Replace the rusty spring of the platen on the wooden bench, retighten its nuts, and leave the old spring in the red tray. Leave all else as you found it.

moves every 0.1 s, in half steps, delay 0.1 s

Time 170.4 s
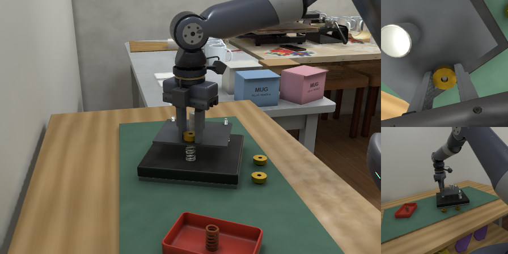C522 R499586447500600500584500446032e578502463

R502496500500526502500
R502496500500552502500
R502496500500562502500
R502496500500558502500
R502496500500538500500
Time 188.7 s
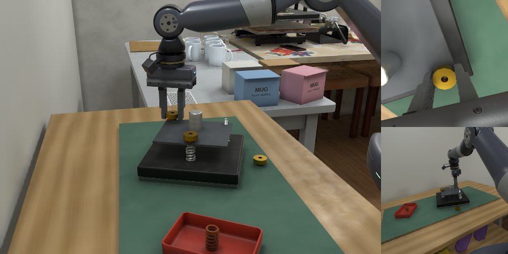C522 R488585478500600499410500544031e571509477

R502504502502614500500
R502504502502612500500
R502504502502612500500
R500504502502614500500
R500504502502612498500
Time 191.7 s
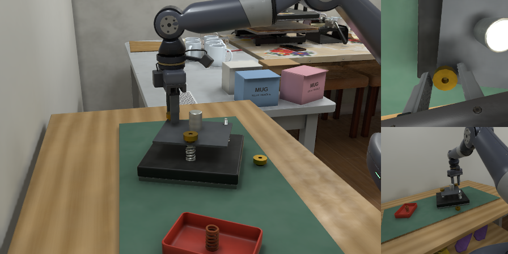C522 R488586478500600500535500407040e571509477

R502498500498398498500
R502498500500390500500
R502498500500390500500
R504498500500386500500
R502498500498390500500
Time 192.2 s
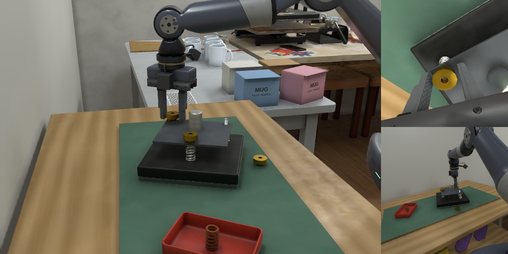C522 R488586478500600500598500479040e571509477

R502498500498388498500
R502498502500388498500
R502500502500386500500
R502498502498388500500
R502498500498390500500
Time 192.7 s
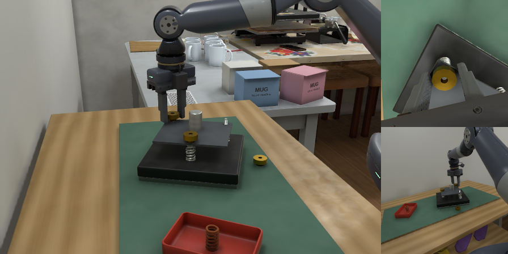C522 R488586478500600500566500575040e571509477

R502498500500388500500
R504498500500390500500
R502498500500388500500
R502498502500388498500
R502498502500388498500
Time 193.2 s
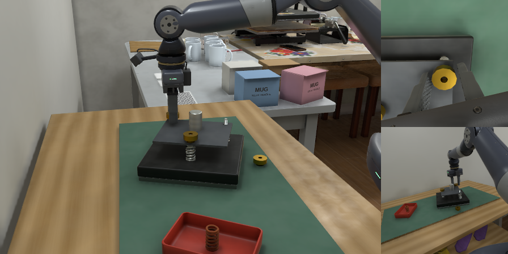C522 R488586478500600500469500595040e571509477

R502500500498388500500
R502498500498388500500
R502498500500390500500
R502498500500388500500
R502498500500386500500
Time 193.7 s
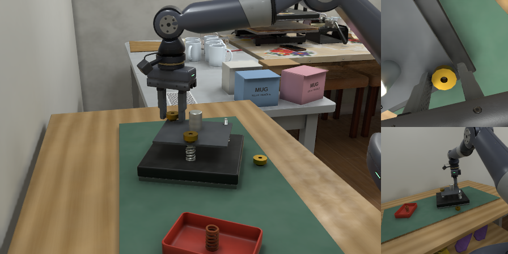C522 R488586478500600500402500520040e571509477

R502498502500390500500
R504498502500388500500
R504498502498390498500
R502498500498388498500
R500500500500392500500
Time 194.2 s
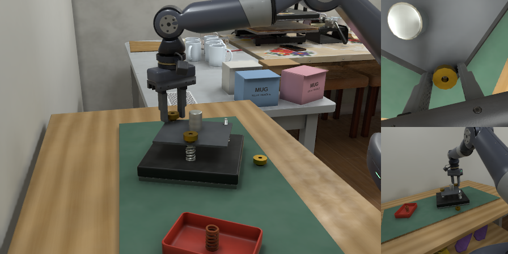C522 R488586478501600500432500426040e570510477

R502498500500402502500
R502498500500426500500
R502498502500458500500
hold
hold
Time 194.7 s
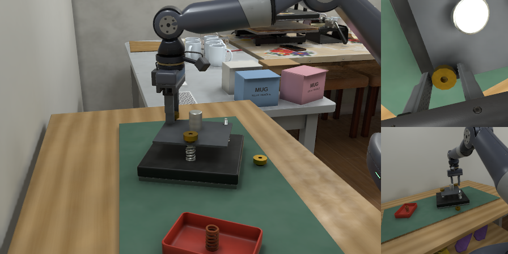C522 R488586478500600500483500401040e571509477

hold
R502498500500500500460
hold
hold
hold
R504498502500516500500
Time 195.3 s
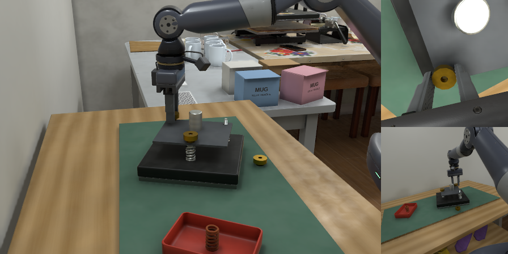C522 R488586478500600500483500401032e571509477

R504498502500544500500
R504498500500574500500
R504498500500596500500
R504498500500608500500
R502498500500610502500
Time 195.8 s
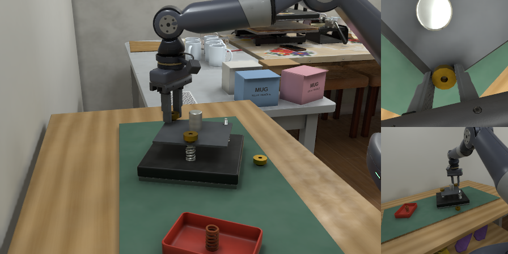C522 R488586478500600500430500428032e571510477

R502498500502614502500
R502498500502612500500
R502498500502610502500
R502498500502612502500
R502498500502612500500
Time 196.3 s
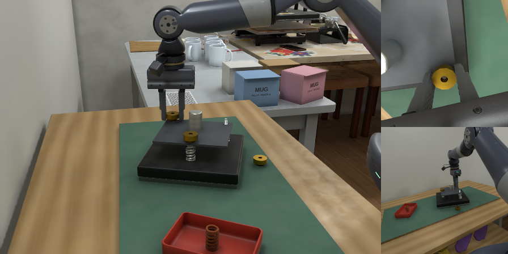C522 R488586478500600500403500525032e571509477

R502498500502610502500
R500498500502612502500
R500498500502614502500
R500498502502612502500
R500498502504612500500
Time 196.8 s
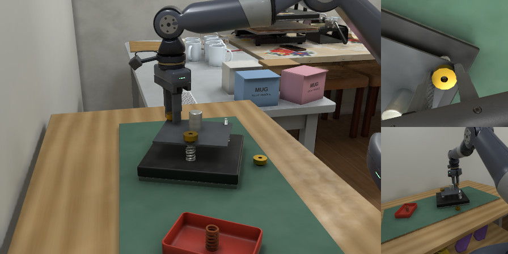C522 R488586478500600499473501596032e571509478

R500498502504612500500
R500498502504610500500
R500498502504614500500
R500498502504614500500
R500498502504614500500
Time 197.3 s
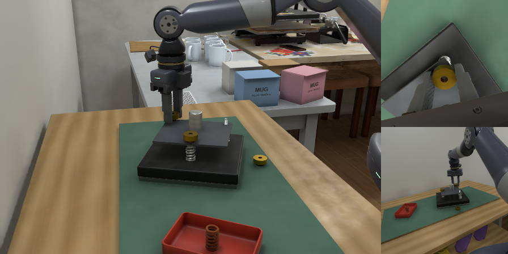C522 R488586478500600498570501571032e571509478

R502496504504610500500
R502496504504612498500
R502496504504612498500
R502496502502612498500
R502496502502610498500
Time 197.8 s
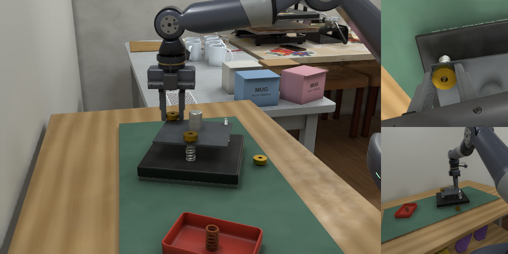C522 R488586478499600499597501475032e571509477

R502496502502610498500
R502496502502610498500
R504496502500602500500
R504496502500586500500
R504496502500560500500
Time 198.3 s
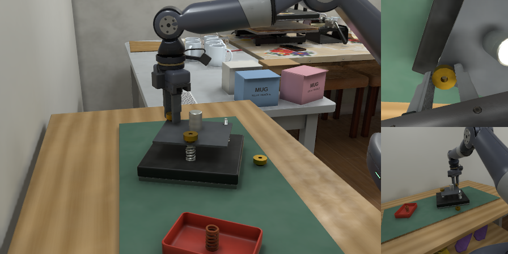C522 R488586478500600500526500403032e571509477

R504496502500528500500
hold
hold
R504496502500498500510
R504496502500498500508
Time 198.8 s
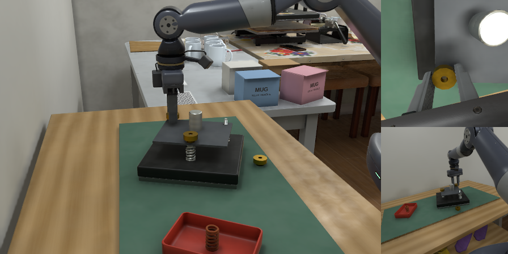C522 R488586478500600500514500401032e571509477

R502498502500500500500
R502500500
R502500500500494500500
R502498500500470500500
R502498500500442500500
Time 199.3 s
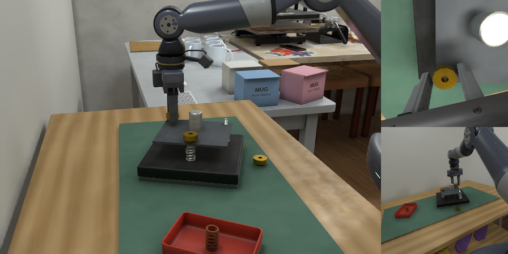C522 R488586478500600500518500402040e571509477

R502498500500416500500
R502498502500398500500
R502498502500390500500
R504498502500388498500
R504498500498390498500
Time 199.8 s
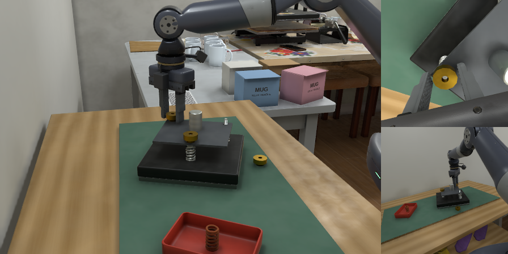C522 R488586478500600500587500451040e571509477

R502498500498388500500
R502498502498388500500
R502498500500390500500
R502498500500388500500
R502498500500390500500
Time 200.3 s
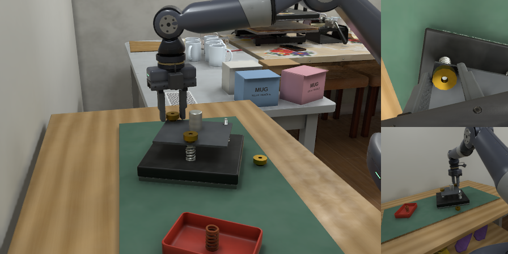C522 R488586478500600500586500550040e571509477

R502498502500388498500
R502498502498388498500
R502498500498388500500
R504498500500388500500
R504498500500388500500
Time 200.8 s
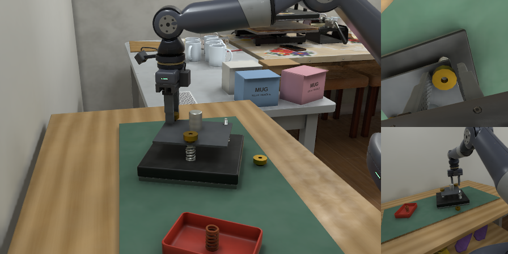C522 R488586478500600500489500599040e571509477

R502500502500388500500
R502498502500388500500
R502498500500390498500
R502498500498388498500
R502500502498388500500
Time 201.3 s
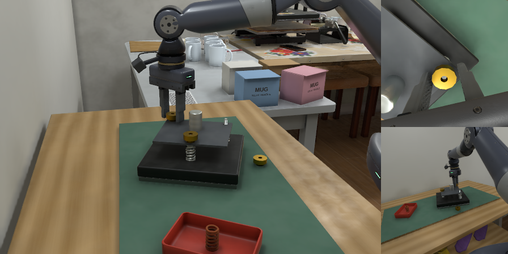C522 R488586478500600500413500550040e570510477

R502498502500390500500
R502498500500388500500
R502498500500388500500
R504498502500390500500
R504498500498388500500
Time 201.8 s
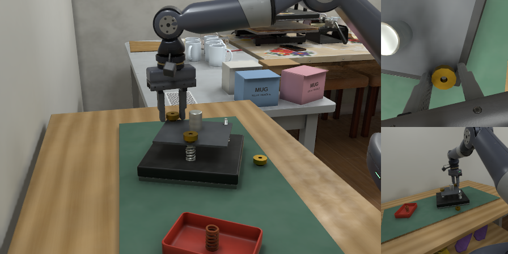C522 R488586478500600500419500442040e571509477

R502498500498390498500
R502498502500408500500
R502498500500426500500
R502498500500458500500
R502498500500484500500
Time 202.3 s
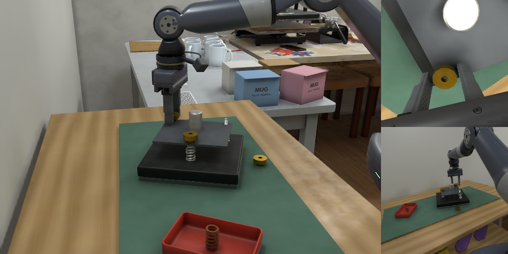C522 R488586478500600500482500402040e570510477

hold
hold
R502500502500502500460
hold
hold
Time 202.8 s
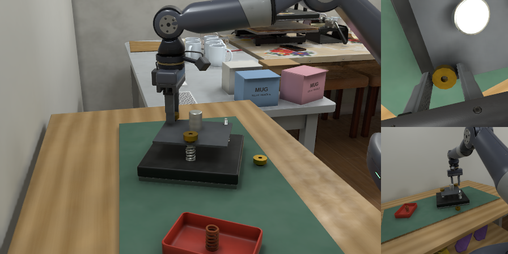C522 R488586478500600500483500402032e570510477

hold
R502498502500504500500
R502498502500528500500
R502498502500558502500
R502498502500586502500
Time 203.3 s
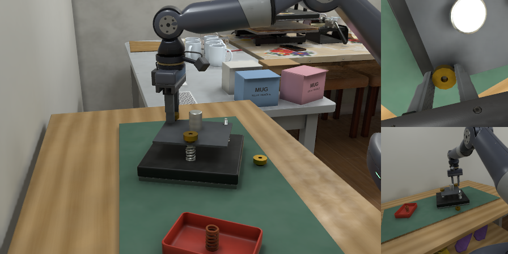C522 R488586478500600500469500405031e570510477

R502498500500604502500
R502498500502610502500
R502498500502612502500
R502498502502610502500
R502498502502610502500
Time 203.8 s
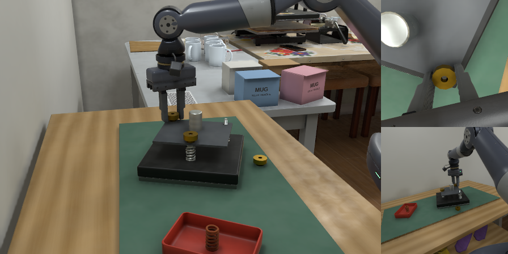C522 R488586478500600500401500483031e570510477

R502498502502612502500
R502498502502612502500
R502498502502610502500
R502498502502612500500
R502496502504612500500
